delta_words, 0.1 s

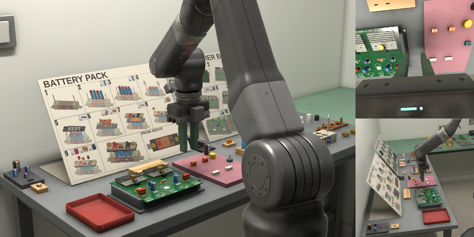R 23 446 1325, 0 100 0, 76 0 65, 25. Base. Camera 529, 0 27 96, 100 1 0

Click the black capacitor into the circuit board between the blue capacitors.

R right 16 down 5 away 49 tipaway 0 B500500500
